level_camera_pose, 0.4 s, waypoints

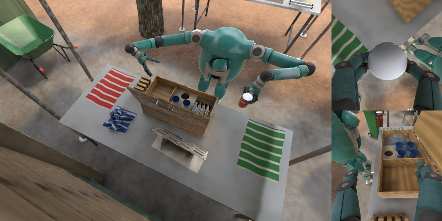R -122 1015 957, 77 53 -36, -42 -1 -91, 126, tips 0 -75 146, 12 74 147, -12 74 147. L 567 1086 707, -14 99 -5, -34 0 94, 61, tips 0 41 145, 12 -38 146, -12 -36 146. Base. Camera 1382, -3 87 49, 100 3 0
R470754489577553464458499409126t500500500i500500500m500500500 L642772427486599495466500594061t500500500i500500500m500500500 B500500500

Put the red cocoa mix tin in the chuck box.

Rt500499500i500501500 L628762429487599493458500591046t500475494i500521496m500520496
